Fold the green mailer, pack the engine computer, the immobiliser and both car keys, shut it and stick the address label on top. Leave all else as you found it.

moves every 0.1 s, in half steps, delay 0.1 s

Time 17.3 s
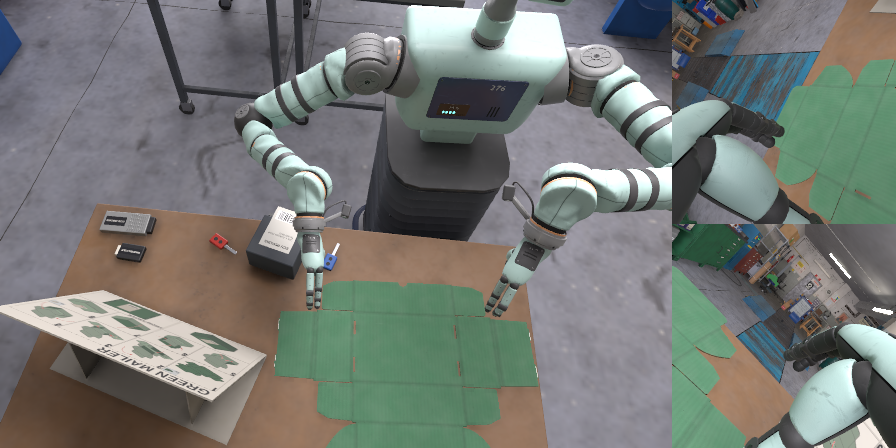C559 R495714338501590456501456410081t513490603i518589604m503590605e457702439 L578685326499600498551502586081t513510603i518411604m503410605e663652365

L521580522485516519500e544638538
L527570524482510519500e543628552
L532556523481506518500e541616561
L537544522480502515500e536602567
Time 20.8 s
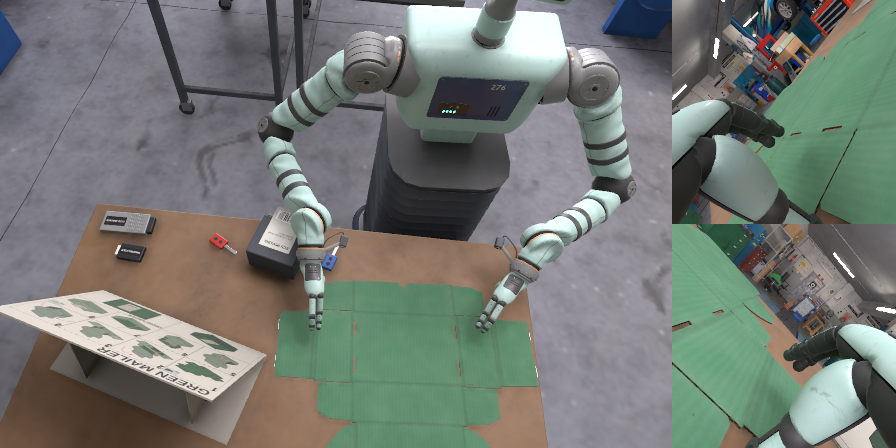C559 R497746338501590456501456410081t511490603i518589604m503590605e469717447 L595746336474590465554544572081t512510603i518411604m503410605e679720410

R520506498500496500500t505498500 L480508499499504502500t503500500
R520506498498496499500t508497500 L484506500t507498501
R524506499498494499500t510497500 L503506502499498502500t510496502
R533506501498492499500t512498500 L522506505498494503500t512494503
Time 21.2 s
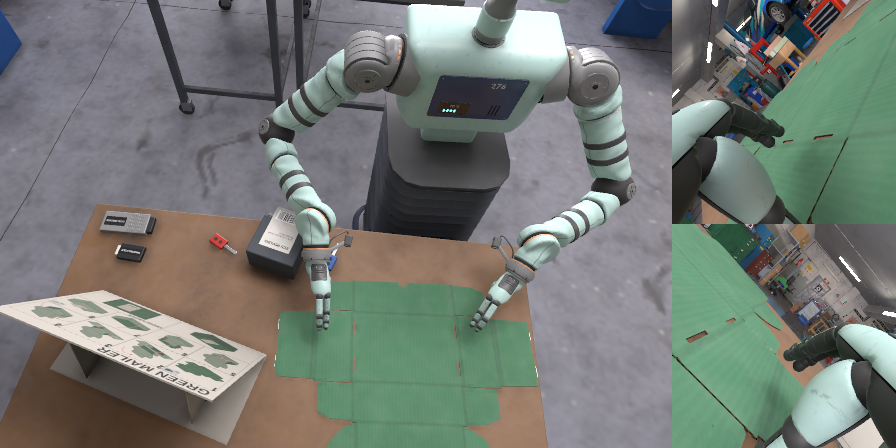C559 R500747338502590457505457410081t506490603i518589604m503590605e469717445 L592747337474590466557543571081t505515601i518411604m503410605e678720408

R543506501497492498500t513498500 L536506506498490503500t512496503
R554506503497490498500t514499500 L548508510498488503500t510499501
R566506507497486498500t516499501 L562506516498486503500t506504499e532498549
R576506514497484498500t516501501 L569506522498486503500t504506498
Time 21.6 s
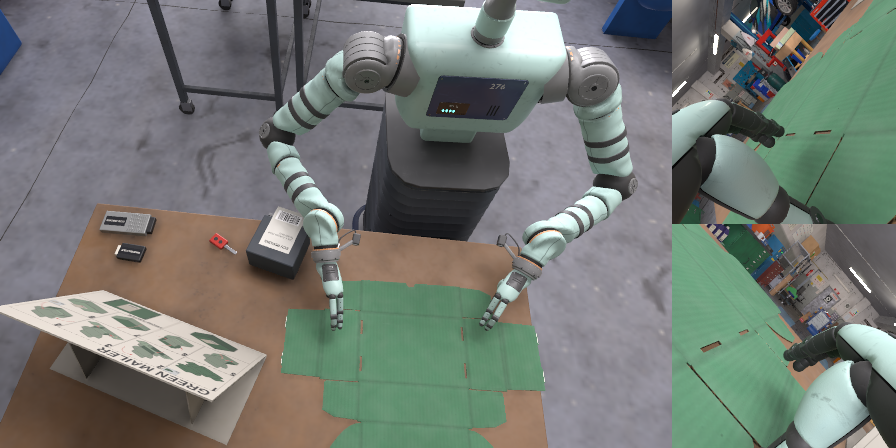C559 R508747338504591458512458410081t505488602i518589604m503590605e470718443 L599747338476590465552543574081t516504605i518411604m503410605e682720414

R578506524497482498500t518501502 L572506529499484502500t502507498
R576506530497482495500t520502501e515512507 L570506538499484502500t501508498
R571506539497484495500t521501501e514512514 L565506547497486500500t500509497
R568506547497484495500t521501501 L560508553497486500500
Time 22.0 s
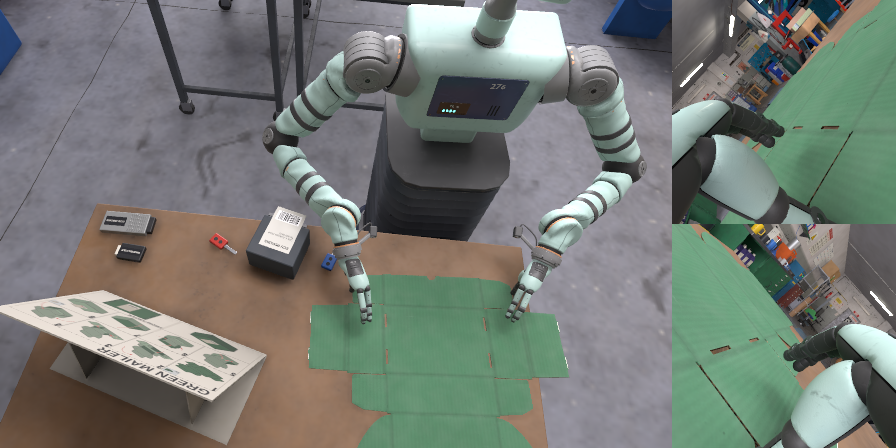C559 R524747343510591459524458413081t507489602i518589604m503590605e472719442 L614747344479590463544543579081t516507605i518411604m503410605e690718426

R558506549498486496500t519500500 L552512554499486502500t501506498
R548506546498488496500 L541514551499488502500
R535506536498492496500 L528516538497492500500
R524506524498496496500t513499499 L518510525496494502500
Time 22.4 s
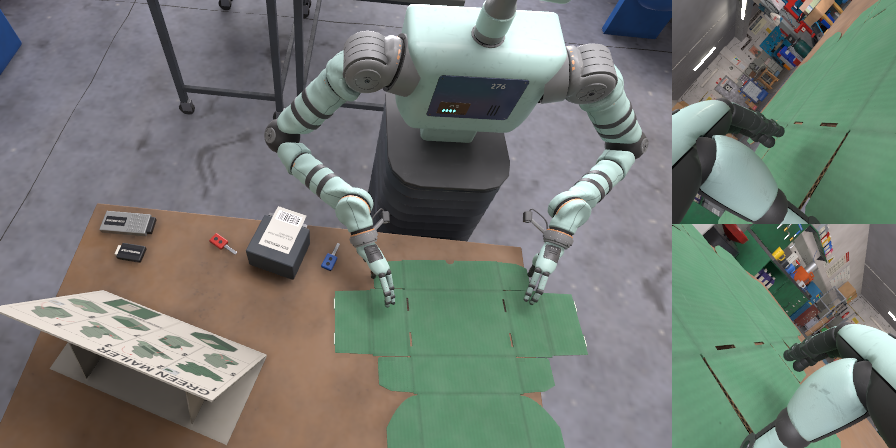C559 R536746353515591460534458416081t515491604i518589604m503590605e473720445 L626748356483591461537542583081t510514602i518411604m503410605e695715443

R504504514498502496500 L517506514499492502500t507498501
R489498504497506498500t511498499 L518498507499492502500t507496502
R487476500497506498500 L514464501499494502500t506496502
R489458501t505497498 L510434500t503496502
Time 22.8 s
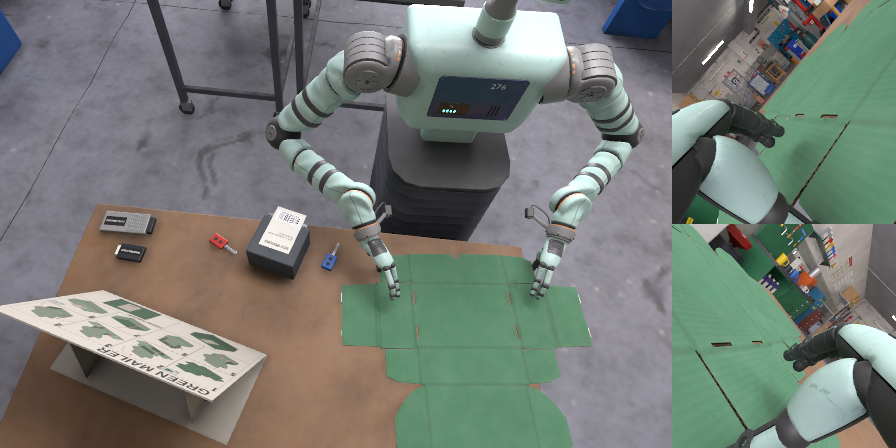C559 R537746356516590460535457417081t522491604i518589604m503590605e473721448 L630750359484590460533543584081t514515602i518411604m503410605e695715450

R493466502t495499500 L506450502500496500500t500497501
R499486502498502499500t489500500 Lt496498501
Rt488500501
Rt491500500
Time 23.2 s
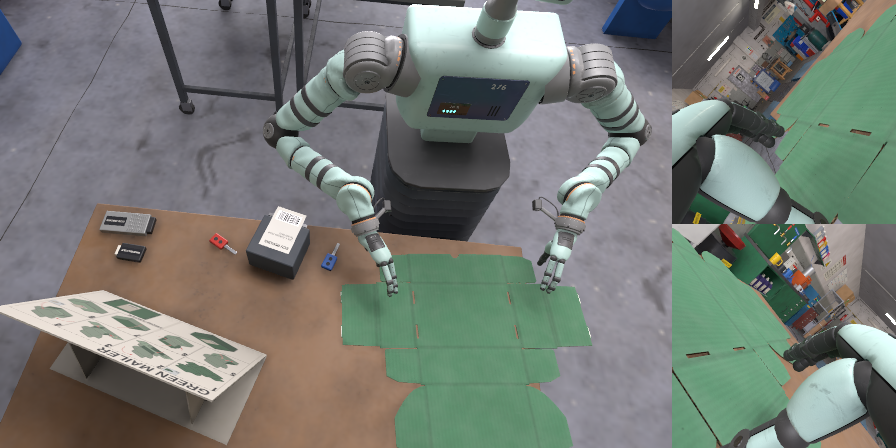C559 R535741356516590459533456416081t522489603i518589604m503590605e472720448 L632741359485590459531543585081t516511603i518411604m503410605e698712449

hold
Rt498501500
R499498502
R497498500
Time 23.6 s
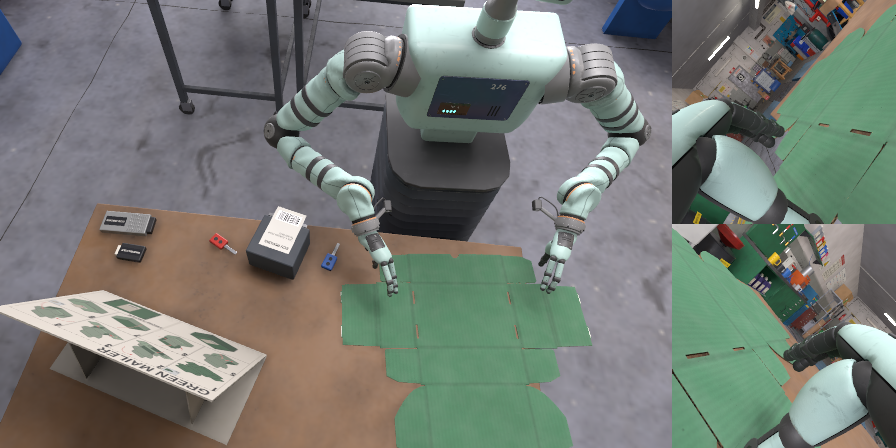C559 R535741356516590459532456416081t513489603i518589604m503590605e472720448 L632741359485590459530543585081t513510603i518411604m503410605e698712449

hold
R499498502
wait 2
Lm500501500
Li499500500m500513500
Li497500500m500540488
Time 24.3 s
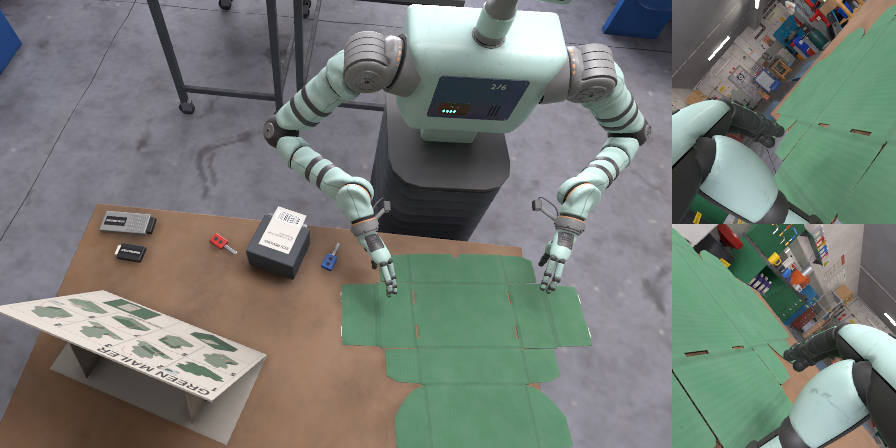C559 R535741356516590459532456416081t513490603i518589604m503590605e472719448 L632741359485590459530543585081t513510603i518411604m503411605e698712449

Li496500500m501547471
Li496500500m502537460
Lm502517468
hold
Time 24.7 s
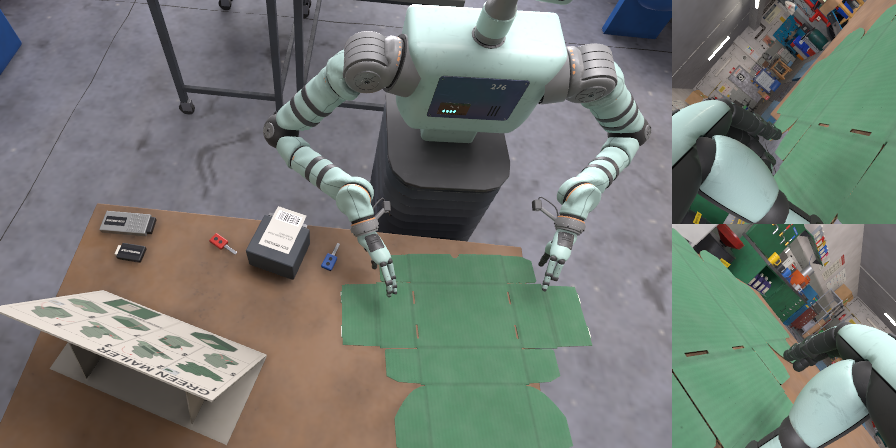C559 R535741356516590459532456416081t513490603i518589604m503590605e472719448 L632741359485590459530543585061t513510603i514411604m505461573e698712449

hold
Lm500500498
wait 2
Ri499500500m500494500
Ri498500500m500472495
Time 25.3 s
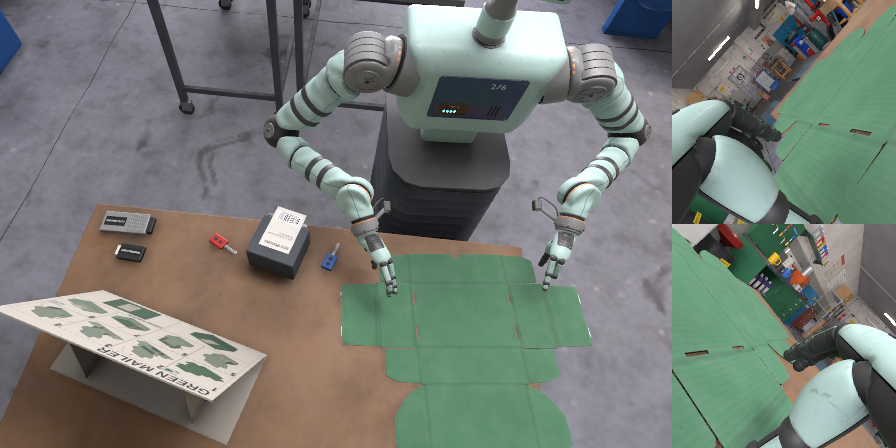C559 R535741356516590459532456416081t513490603i518589604m503590605e472719448 L632741359485590459530543585060t513510603i513412604m505463562e698712449

Ri496500500m501453477
Ri496500500m502456463
Rm503475466
hold
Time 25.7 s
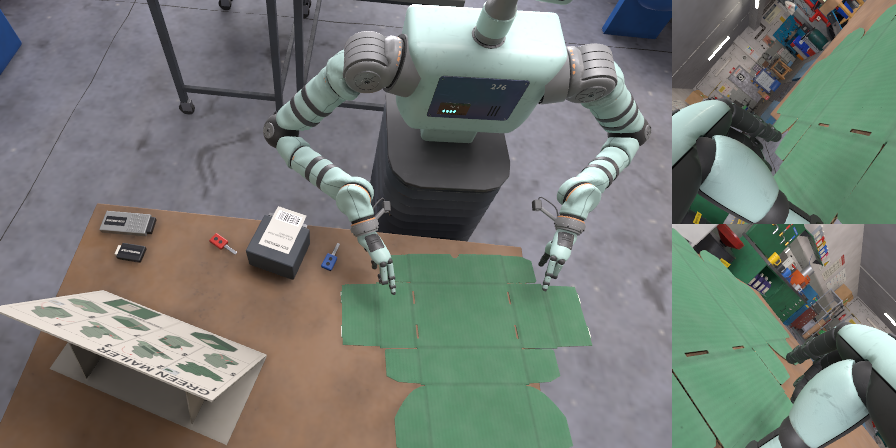C559 R535741356516590459532456416062t513490603i514589604m505540578e472719448 L632741359485590459530543585060t513510603i513412604m505463562e698712449

Rm500498493
Rm500499495
hold
hold
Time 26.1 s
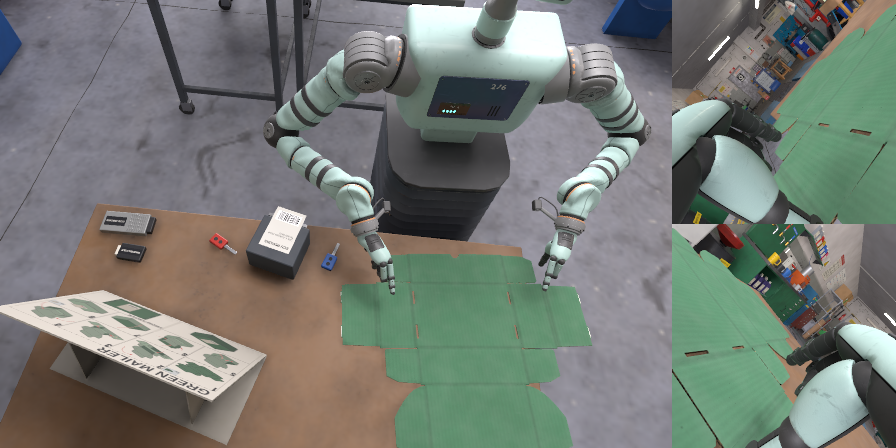C559 R535741356516590459532456416060t513490603i513588604m505537564e472719448 L632741359485590459530543585060t513510603i513412604m505463562e698712449

R542512528512492507500t500508500i500495501 L469480481505528491500t500494501i500505501
R580526554523482513500t500512496i500490496 L442466461512556482500t500485503i500511503m500500499
R593530559527478514500t500516490i500488492 L436476452516566480500t500495501i500501500m500500501
R594530562527478514500t500513488i500490489 L434488448517566478500t500492501i500504501m499500500
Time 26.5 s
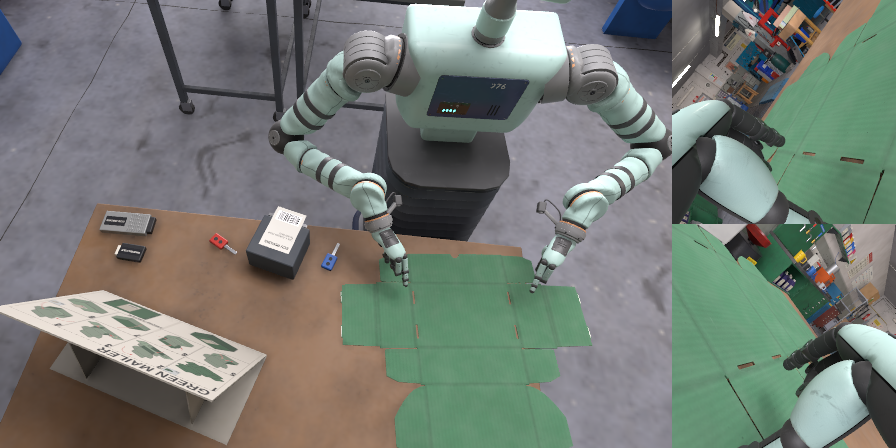C559 R546745363513594470542467415046t513499602i513579605m505536563e475722445 L623737354484593468556535575047t513502605i513421607m505463562e703705432

R592530564527478514500t500511490i500491488 L433492449517566478500t500481500i500517501m500500498
R587526562527480514500t500504495i500495494 L432492453516566480500t500499500i500499500m500500499
R554514541517486508500t500503498i500497496 L434490455516566480500t500508499i500493498m500500501e433434369
R519502515506494502500i500501500 L437498454515566478500e415464388
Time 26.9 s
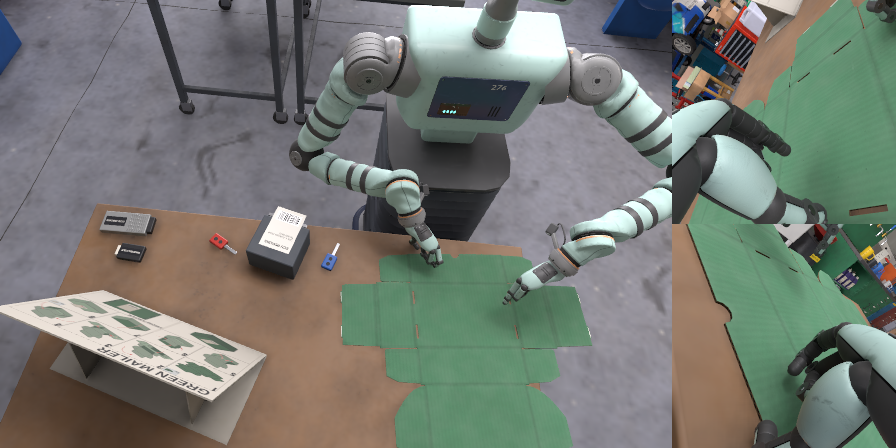C559 R565752376506599490556488418028t513511591i513568592m505536563e488730439 L609737343489599487589516542035t513493606i513426608m505463561e699686397

Rt500508499i500495499m500500499 L438532458513562480500m500500501e402506411
Rt500502500i500498500m499500500 L447562468512552484500
Rt500506499i501493498m500500499 L467546484507530491500
Rt500498500i500501500m500500501 L488512498502510497500
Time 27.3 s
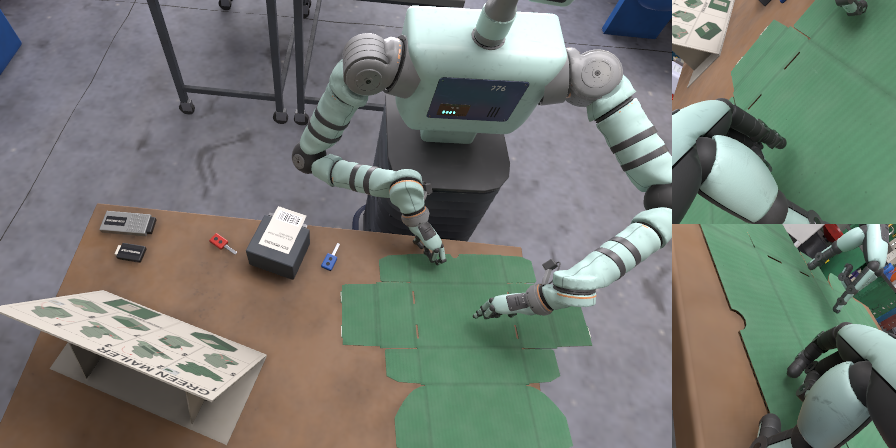C559 R566752377506599491558490419023t513516590i513565591m505536562e490731438 L597747335499600500600501502049t513504605i513421607m505463562e679686378

Ri500501500
L502496504
Rt500498500 L502500501
R498506499 L500512500
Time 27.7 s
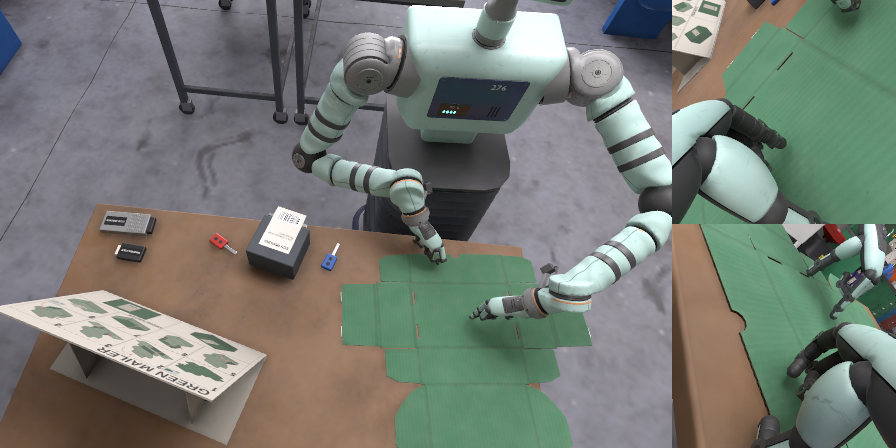C559 R566752377506599491558490419024t513514590i513565591m505536563e490731438 L597747335500600500600500500049t513504605i513421607m505463562e676687376

R498512499m500500499 L500524503
R500512500 L499526504
R500508500 L500522503
R499504494 L502518504t500497500
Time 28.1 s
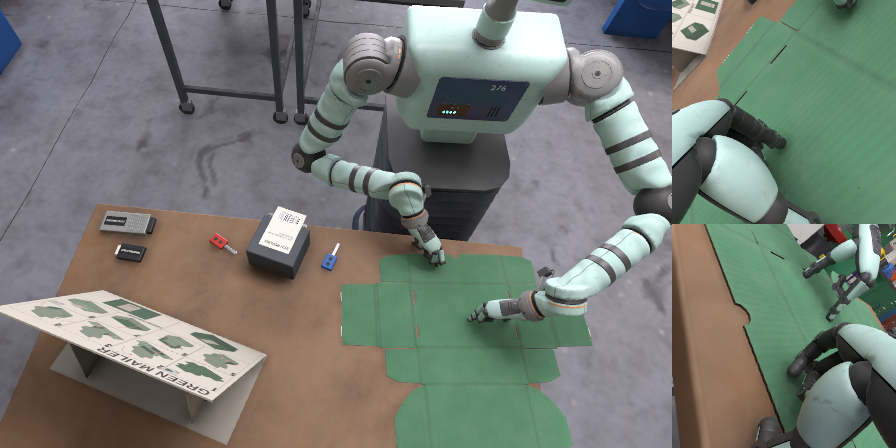C559 R566754377506599491558490419025t513514590i513566591m505537562e490731438 L597751335499600500600501500050t513505604i513421607m505463562e675690377

R500504487e497496485 Lt500486502i500507501m500500498
R501504480 Lt502476501i502518501m500500497
R499504479 Lt502472501i502521501
R498504486t500499501 L503518500t502474501i502518501m500500497
